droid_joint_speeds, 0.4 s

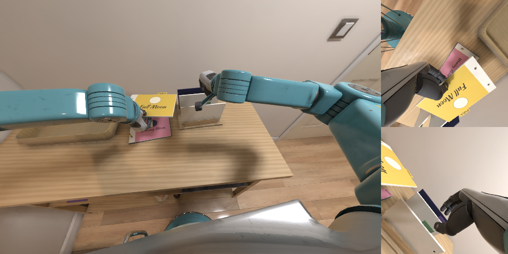R joints 81 44 -76 125 -157 87 -112, 547 -159 230, 38 -12 -92, 92 11 37, 31, tips 15 23 124, 21 70 125, 4 70 126. L joints 100 34 -98 121 -125 73 81, 521 86 203, 91 -23 -34, 34 -3 94, 0, tips 19 -57 115, 22 -68 128, 4 -70 125. Torso joints 299. Base. Head -11 52. Camera 146 -15 547, 61 -12 -79, -20 -98 0

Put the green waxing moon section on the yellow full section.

[0.04, -0.24, -0.13, -0.26, 0.04, 0.29, 0.22, 0.67, 0.000, 0.000, 0.000, 0.000, 0.000, 0.000, 0.000, 0.000, 0.000, -0.22, -0.11, -0.12, -0.22, -0.27, 0.09, 0.37, 1.00, 0.000, 0.000, 0.000, 0.000, 0.000, 0.000, 0.000, 0.000, 0.000, 0.001, 0.000, 0.000, 0.000, 0.00, 0.00]
